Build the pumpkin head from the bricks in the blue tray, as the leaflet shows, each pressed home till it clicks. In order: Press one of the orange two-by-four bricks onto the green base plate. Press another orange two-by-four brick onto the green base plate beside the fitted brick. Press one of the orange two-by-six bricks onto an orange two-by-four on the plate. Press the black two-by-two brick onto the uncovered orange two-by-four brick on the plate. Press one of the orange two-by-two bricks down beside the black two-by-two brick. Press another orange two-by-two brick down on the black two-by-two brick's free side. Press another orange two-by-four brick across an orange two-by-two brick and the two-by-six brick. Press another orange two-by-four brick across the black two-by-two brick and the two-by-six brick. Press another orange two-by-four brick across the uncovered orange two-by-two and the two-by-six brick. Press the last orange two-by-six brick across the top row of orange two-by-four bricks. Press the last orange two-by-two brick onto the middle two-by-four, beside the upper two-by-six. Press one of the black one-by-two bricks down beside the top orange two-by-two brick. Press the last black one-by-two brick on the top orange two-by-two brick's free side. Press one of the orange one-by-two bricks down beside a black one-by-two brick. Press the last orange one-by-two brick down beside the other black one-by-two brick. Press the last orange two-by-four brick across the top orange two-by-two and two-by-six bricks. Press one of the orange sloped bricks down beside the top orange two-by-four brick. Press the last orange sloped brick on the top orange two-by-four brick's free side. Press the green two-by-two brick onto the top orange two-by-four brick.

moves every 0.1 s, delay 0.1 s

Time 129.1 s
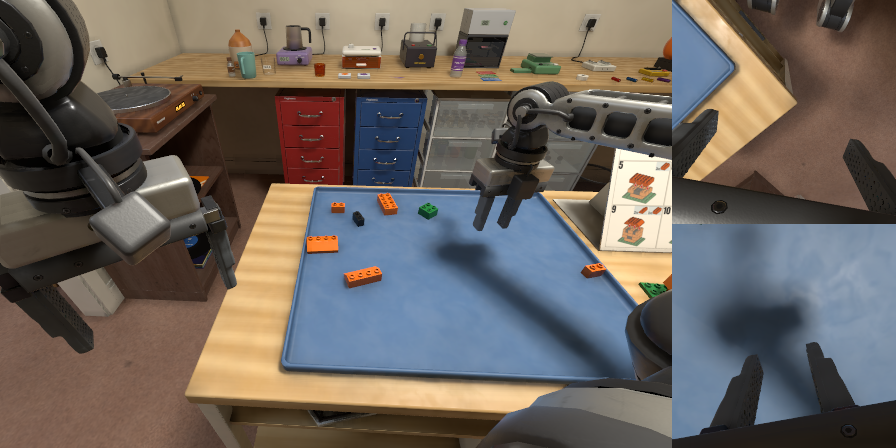C538 R572594360499600499599501515040e608532298 L460563291500600500416500445110e401525252

R451504522501495500500
R451504521500495500500
R451505521500495500500
R451505521500495500500e460515529
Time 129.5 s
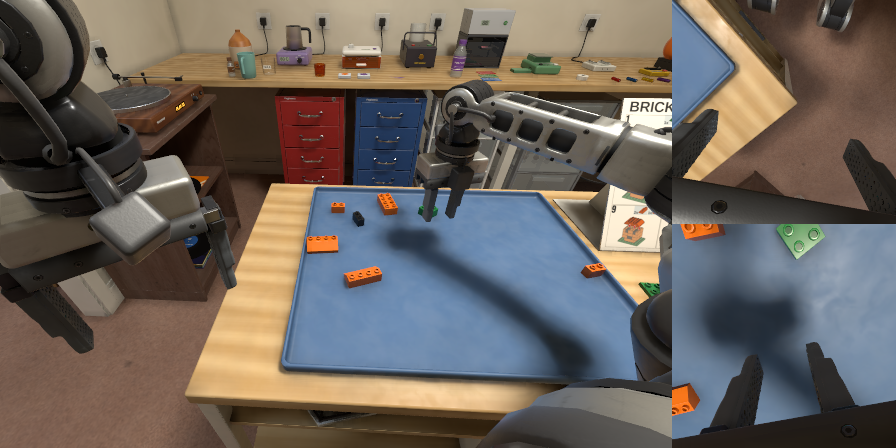C538 R547596371500600499597501524040e595544313 L460563291500600500416500445110e401525252

R451504521500495500500e458510526
R451504522501495500500e454510524
R452506521501495500500
R456508519500495500500
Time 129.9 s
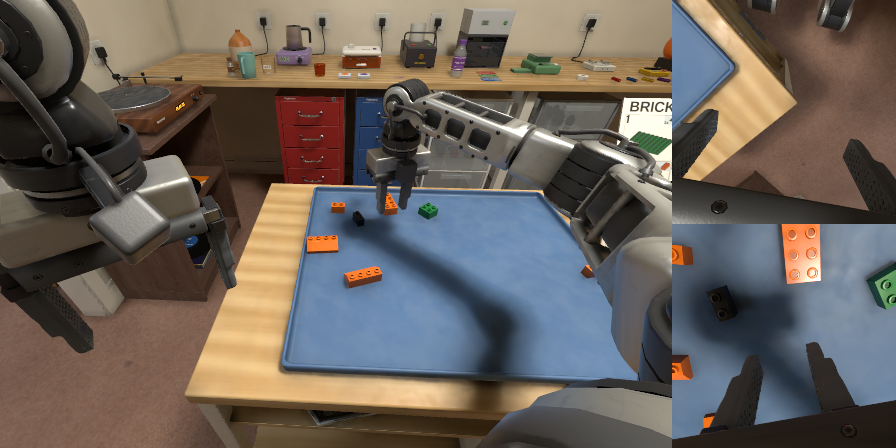C538 R526598380500600499595500531040e576550326 L460563291500600500416500445110e401525252

R462510517500496500500
R476512511
R490513504501499500500
R498509501
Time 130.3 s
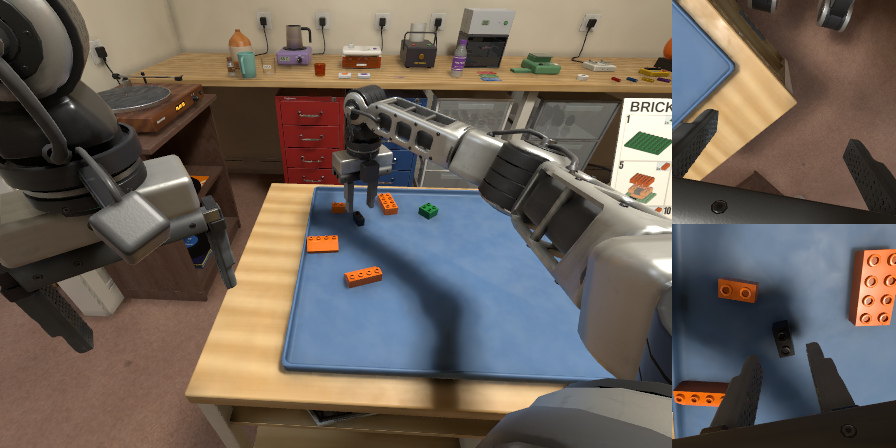C538 R512603386501600498594500535040e558552331 L460563291500600500416500445110e402525252

R500504500
hold
hold
R501502502501500501482
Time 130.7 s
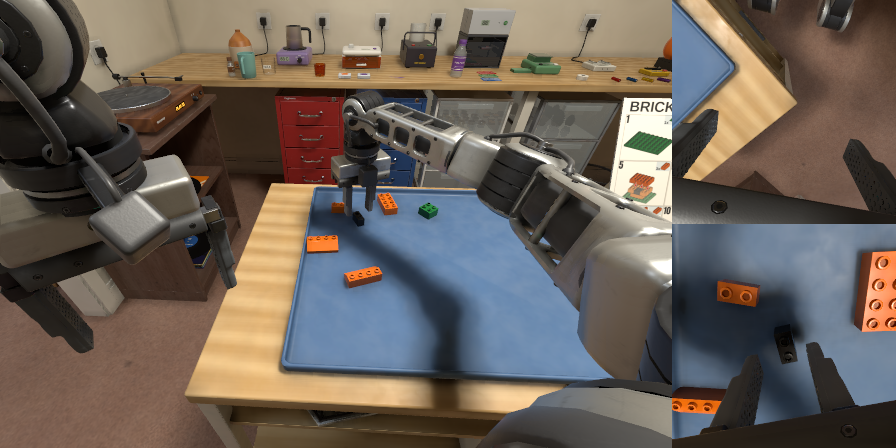C538 R512604386500600499593500536040e557553331 L460563291500600500416500445110e401525252

R501505503
R501507502
R501507501
hold
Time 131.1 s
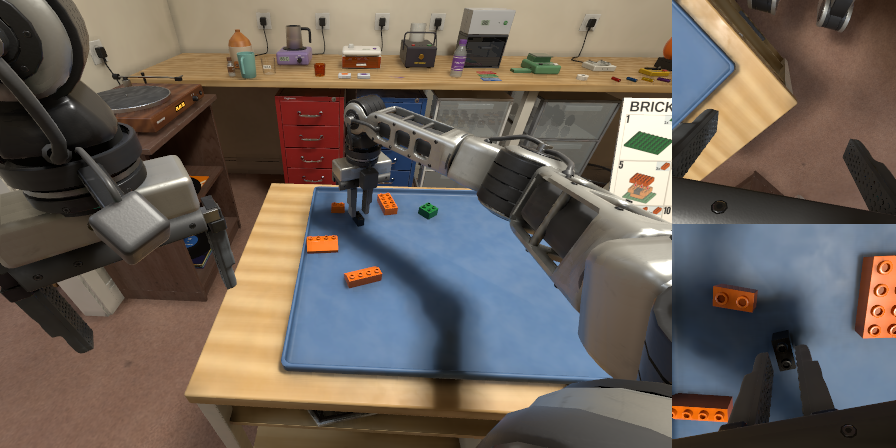C538 R512607387500600500593501536022e558554331 L460563291500600500416500445110e401525252

R500502500
hold
hold
R500500500501500500479
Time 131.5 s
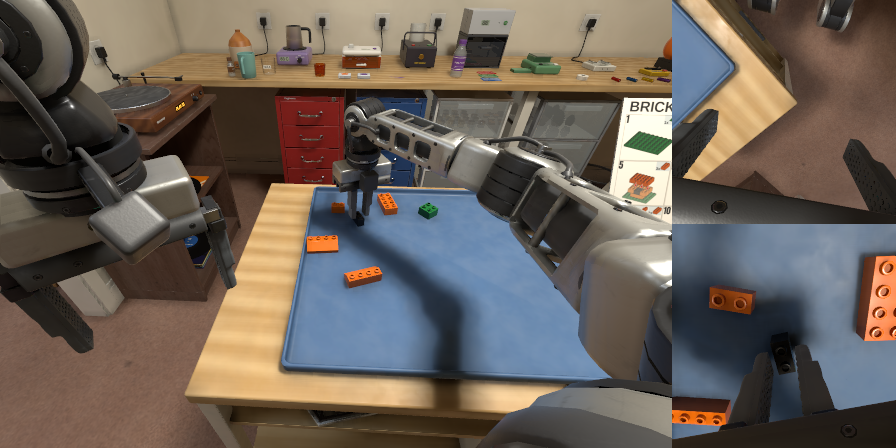C538 R512608387500600500593500536022e558554331 L460563291500600500416500445110e401525252

hold
R500500500500500500500
hold
R500498500
R500490500
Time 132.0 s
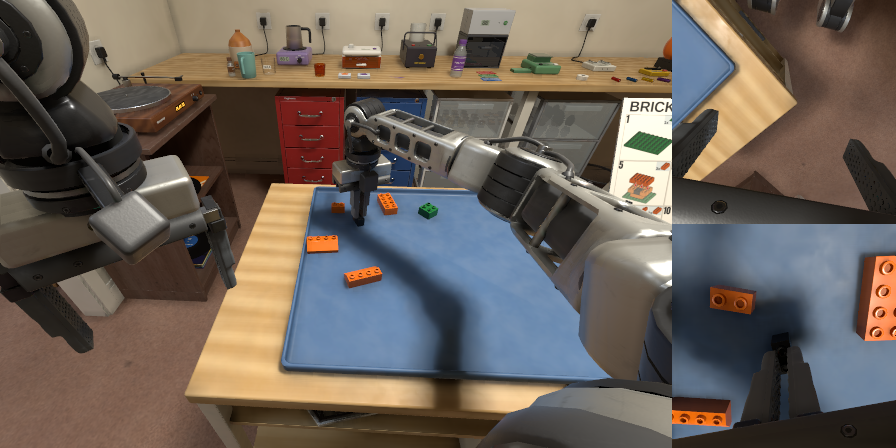C538 R512608387500600500593500536009e558554330 L460563291500600500416500445110e401525252

R501481500
R504477498
R510477496500501500500
R523481489500503500500
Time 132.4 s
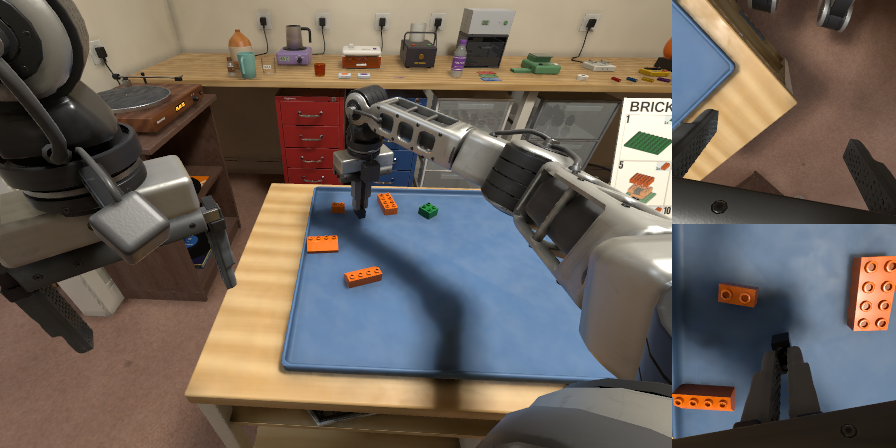C538 R513601387499600501593500536009e559552331 L460563291500600500416500445110e401525252

R536485483499504500500
R545490480499505500500
R547493478499505500500
R548495477500505500500
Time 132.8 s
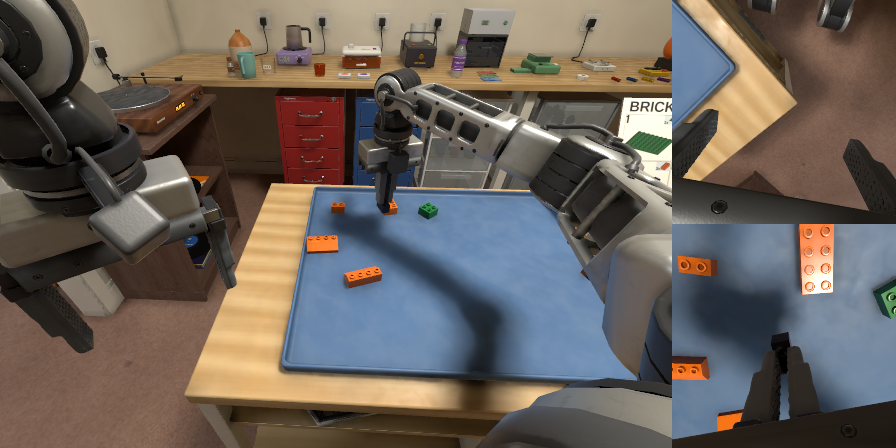C538 R527594380499600501595500531009e575549326 L460563291500600500416500445110e401525252

R548495478500505500500
R548495478499505500500
R548495478499505500500
R548495478500505500500
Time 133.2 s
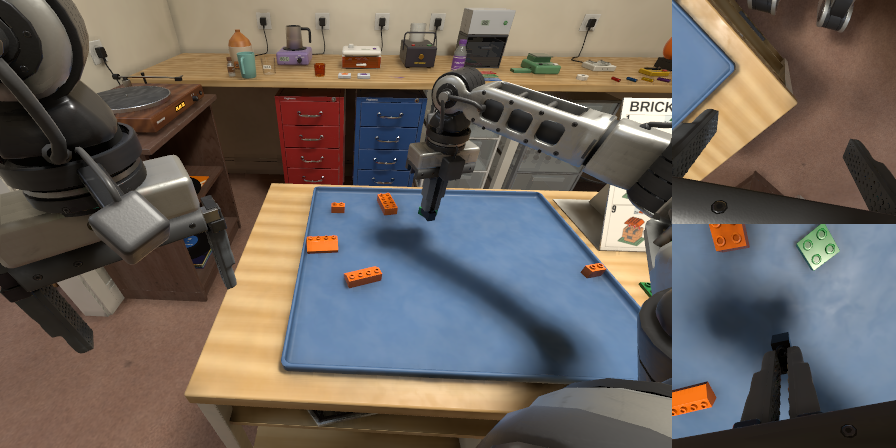C538 R548592370499600501597500523009e594543314 L460563291500600500416500445110e401525252

R547494478500505500500
R547494478499505500500
R548495478499505500500
R548495478500505500500
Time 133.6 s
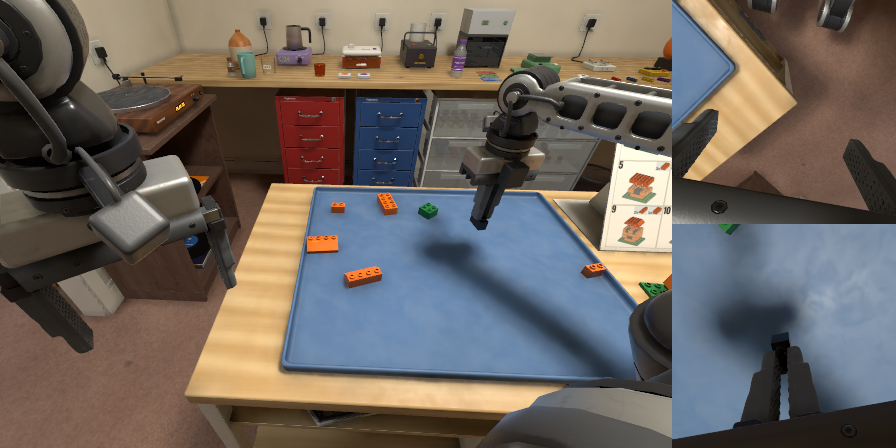C538 R569589360499600501599500515009e607532299 L460563291500600500416500445110e401525252

R548495478500506500500e513479465
R548495478500505499500e510483467
R548495479500505500500e508485467
R548494478500505500500e506487469
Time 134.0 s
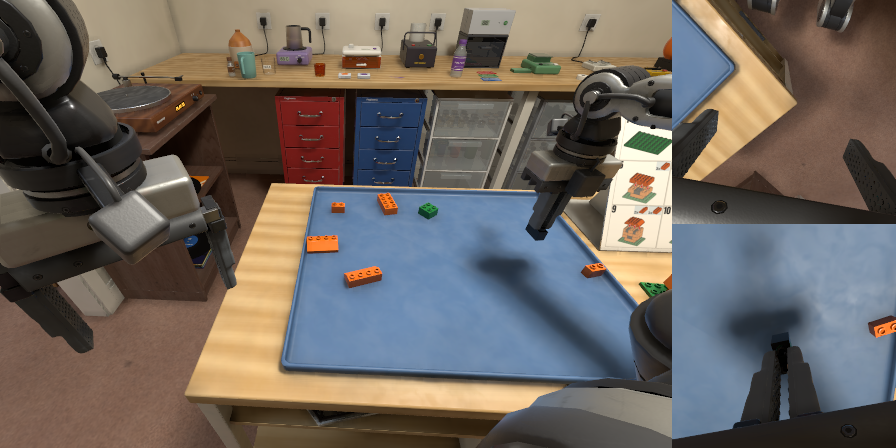C538 R590587351500600501600500508009e614522283 L460563291500600500416500445110e401525252

R548494478500505500500
R547495478500505499500
R548495478499505499500
R548494479499506500500
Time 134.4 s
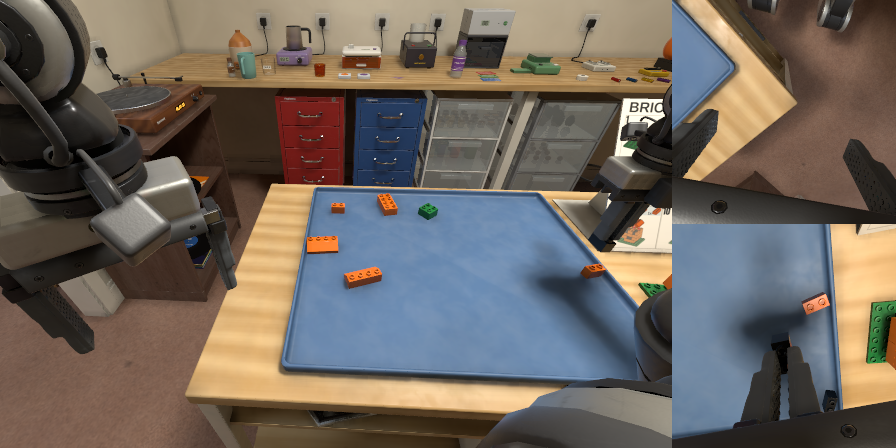C538 R611585341500600501600500500009e616517270 L460563291500600500416500445110e401525252

R548495479500506500500e501500482
R548495478500505499500e501502484
R547496478500505499500
R541500481500504500500
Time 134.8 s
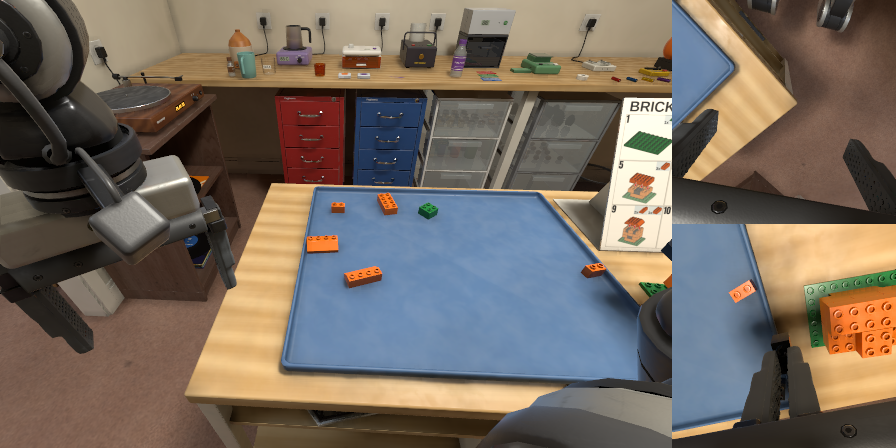C538 R633582331500600500600500491009e616516262 L460563291500600500416500445110e401525252

R533504485500503500500
R520508491500502499500
R508510497
R501507500
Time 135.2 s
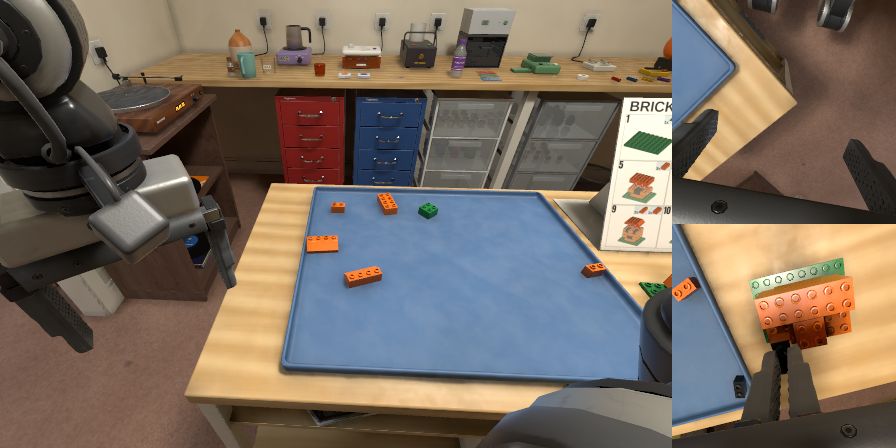C538 R647584325500600501599500486009e616517260 L460563291500600500416500445110e401525252

R500503500
hold
hold
R499503500499500501500
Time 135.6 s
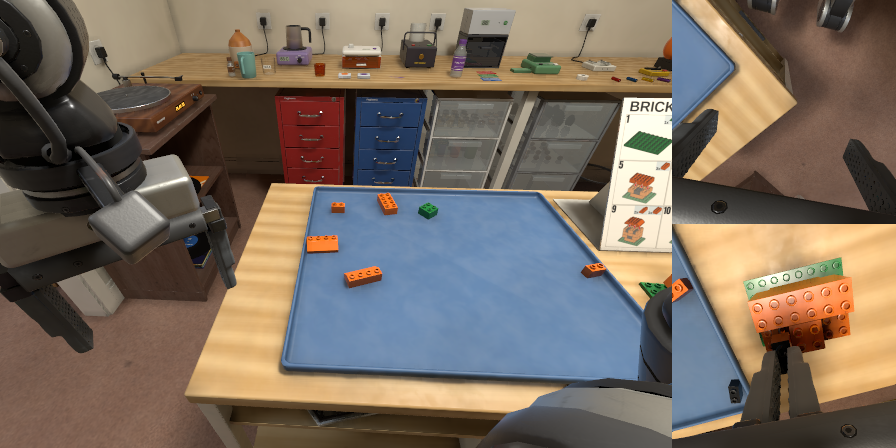C538 R648586324500600501599500486009e617518260 L460563291500600500416500445110e401525252

R499508501
R500511501
R502511501
R501510501
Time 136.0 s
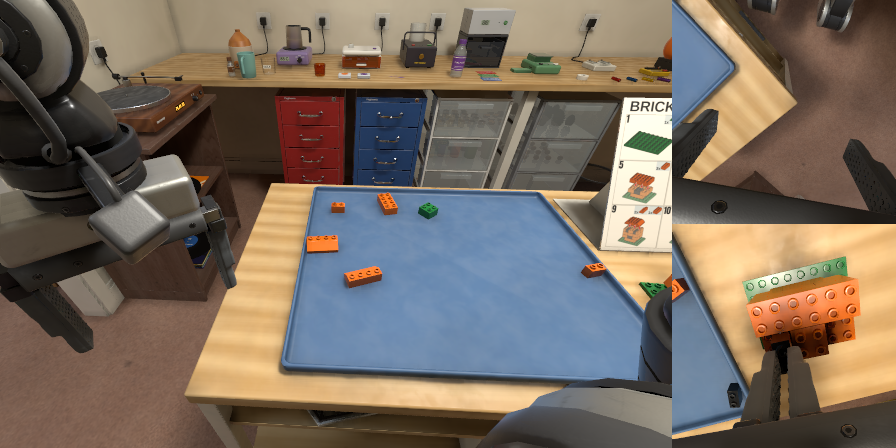C538 R647589325499600500599500486009e617519261 L460563291500600500416500445110e401525252

R500507501
R500504501
R500503500
R500503500
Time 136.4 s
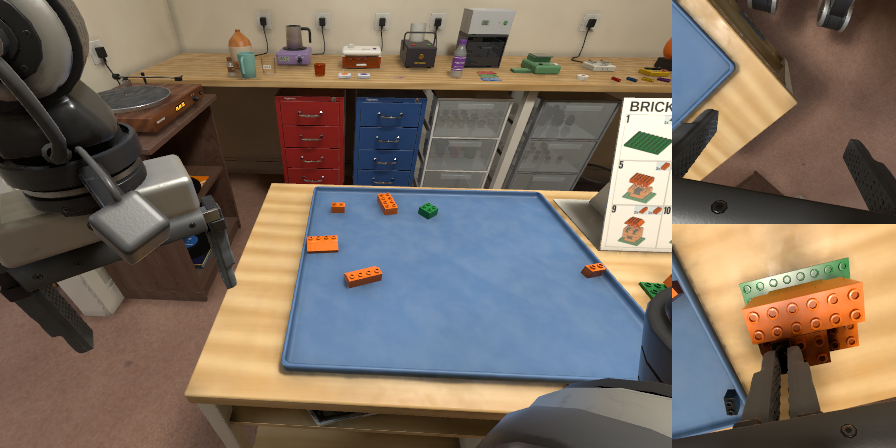C538 R648592325500600500599500486009e617520262 L460563291500600500416500445110e401525252

R500502500
hold
R500501500
R500500500
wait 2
R500500500500500500510
R500500500500500500506
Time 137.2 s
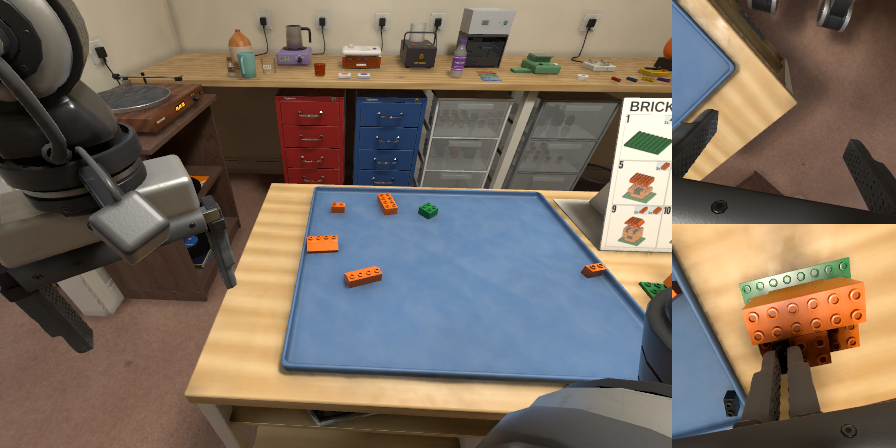C538 R648592325500600500599500486009e617520262 L460563291500600500416500445110e401525252

hold
hold
R500498500
R500492500
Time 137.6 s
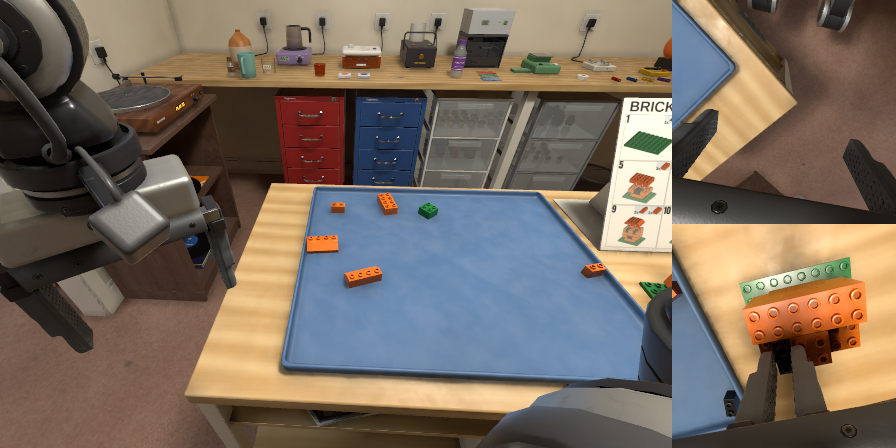C538 R648592325500600500599500486015e617520262 L460563291500600500416500445110e401525252

R497491500
R491496501e500499496
R491501501e501502497
R496505501
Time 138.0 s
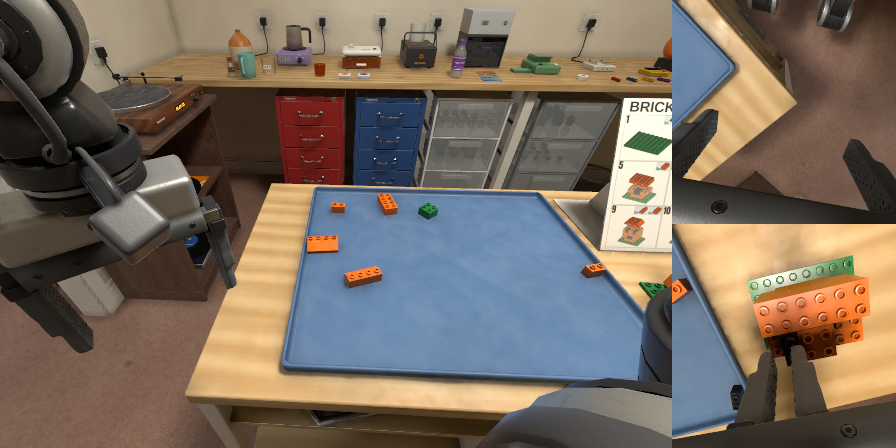C538 R645590325500600500599500486015e617519261 L460563291500600500416500445110e401525252

R499508500
R499509500
R499508499
R499508499
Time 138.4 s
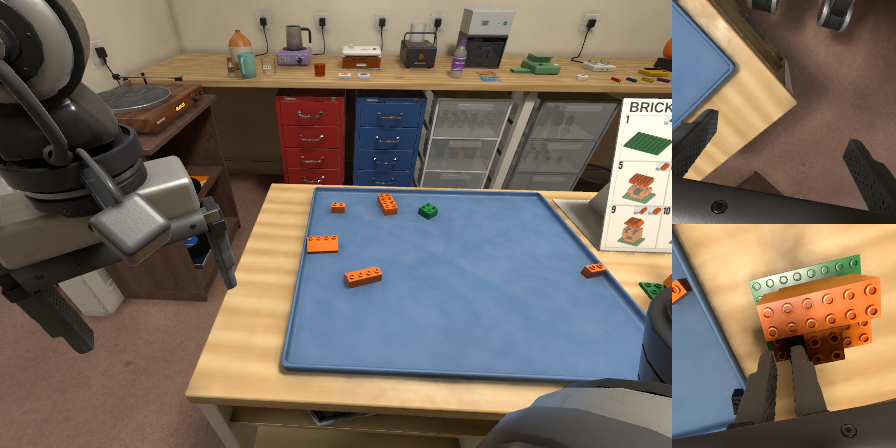C538 R645593325500600500599500486015e617520261 L460563291500600500416500445110e401525253

R499508499
hold
R499505499
R500500500
R500497500499500501500
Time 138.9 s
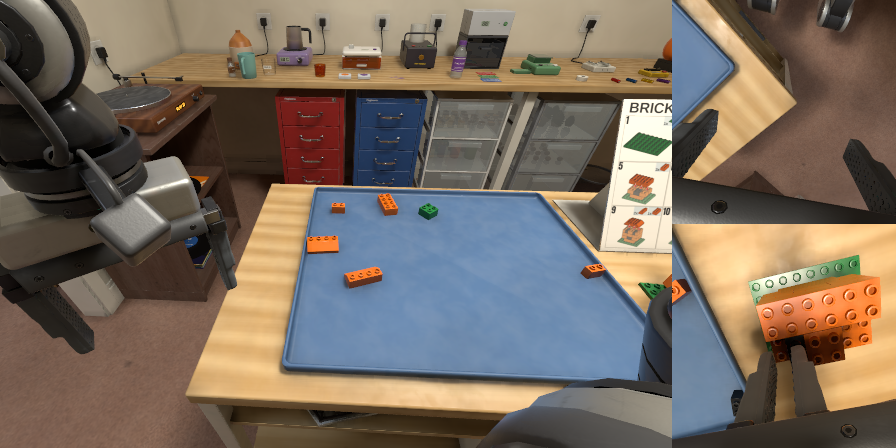C538 R645593325501600500599499486015e617520261 L460563291500600500416500445110e402525253

hold
hold
hold
R497496500500500500507
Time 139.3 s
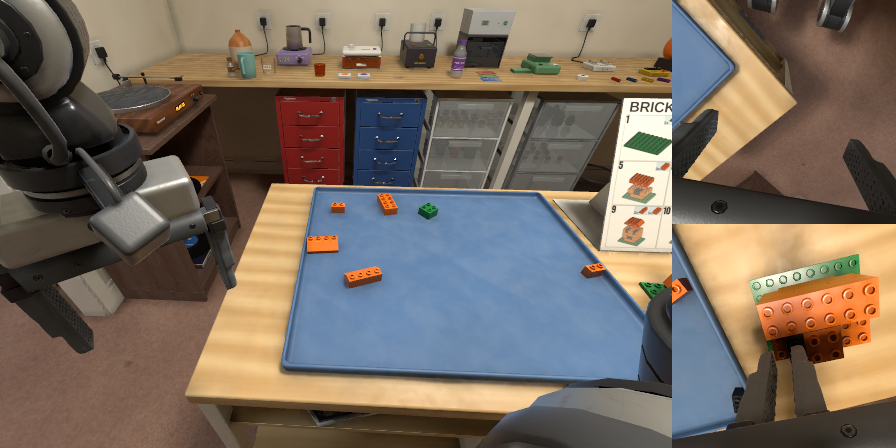C538 R645592325500600500599500486015e617520261 L460563291500600500416500445110e401525252

R492492500
R481495499500501500500
R470503499
R462510499
